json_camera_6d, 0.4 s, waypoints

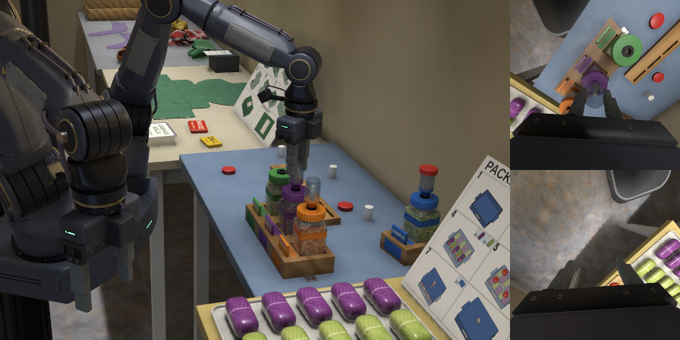R -202 156 917, -3 92 39, 47 -33 82, 76. L 90 -6 1462, -3 92 39, 59 -29 75, 30. Base. Camera 742, 3 -92 -39
{"right": {"position": [-0.202, 0.156, 0.917], "rotation": [-0.883, -0.209, 0.421, 0.469, -0.328, 0.820], "gripper": 0.076}, "left": {"position": [0.090, -0.006, 1.462], "rotation": [-0.804, -0.255, 0.537, 0.594, -0.292, 0.749], "gripper": 0.030}, "base": [0.000, 0.000, 0.000]}

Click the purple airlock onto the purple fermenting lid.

{"right": {"position": [-0.202, 0.157, 0.917], "rotation": [-0.883, -0.210, 0.421, 0.469, -0.328, 0.820], "gripper": 0.076}, "left": {"position": [0.091, -0.007, 1.461], "rotation": [-0.804, -0.257, 0.537, 0.594, -0.293, 0.749], "gripper": 0.046}, "base": [0.000, 0.000, 0.000]}
